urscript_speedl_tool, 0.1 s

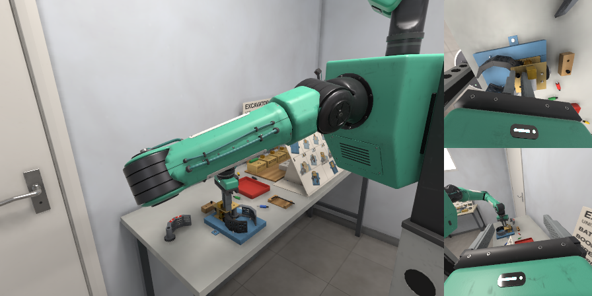R 370 111 1191, -87 7 -48, -48 -5 87, 110. L -2 465 777, 2 100 1, -40 0 92, 14. Base. Camera 546, -1 30 95, 100 5 0

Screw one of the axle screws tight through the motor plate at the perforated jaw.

speedl(in_tool([0.000, 0.000, 0.000, 0.00, 0.00, 0.00]), a=5) # right
rq_move(0) # right
speedl(in_tool([-0.004, 0.009, -0.001, 0.01, -0.06, -0.65]), a=5) # left
rq_move(223) # left
set_base([0.000, 0.000, 0.00])
